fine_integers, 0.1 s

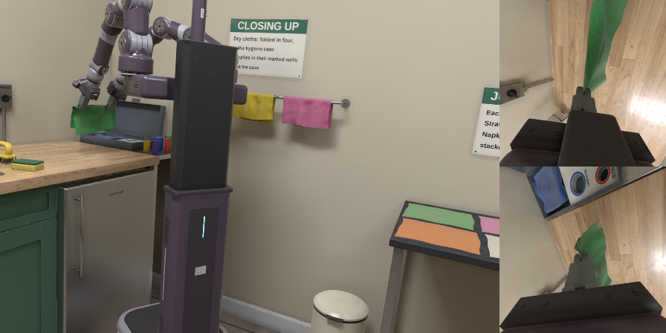R 591 128 1140, 51 22 -83, -76 -32 -56, 2. L 526 275 1137, 51 21 -84, -78 -31 -55, 2. Base. Camera -1458 714 1270, 80 -57 -18, -57 -82 9
59051,12786,114026,-21799,14434,-4375,248,52582,27513,113661,-21774,14651,-4319,243,0,0,0

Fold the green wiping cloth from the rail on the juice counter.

62444,14320,110822,-21849,13626,-4352,409,54935,28405,110479,-21799,13772,-4342,391,7,-2,-1
